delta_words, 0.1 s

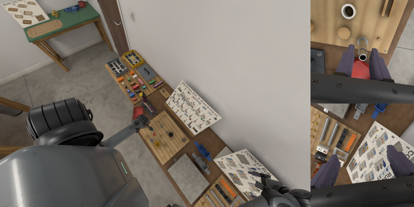R 514 664 -170, 0 100 0, 20 0 98, 94. L -95 982 206, 0 100 0, -79 0 -61, 32. Base. Camera 1053, 0 91 40, 100 0 0

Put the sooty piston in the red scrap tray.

R right 0 L up 27 away 1 tipaway 0 close 4 B500500500
